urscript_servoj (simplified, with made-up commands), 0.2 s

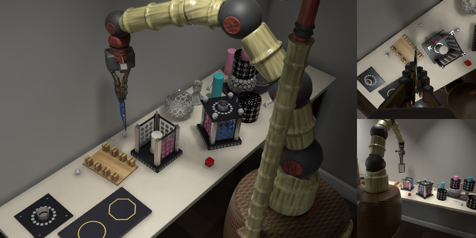R joints -28 20 17 79 -1 64 43, 595 304 1097, 0 -1 -100, -25 -97 1, 2. Torso joints 222. Base. Camera -546 820 2056, 63 -42 -65, -52 -85 5
servoj([-0.4960, 0.3438, 0.2975, 1.3725, -0.0089, 1.1213, 0.7530])
rq_move(251)
set_torso([0.222])
set_base([0.000, 0.000, 0.0000])

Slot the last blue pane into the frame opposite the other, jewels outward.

servoj([-0.4728, 0.2903, 0.3162, 1.4315, -0.0092, 1.0968, 0.5643])
rq_move(255)
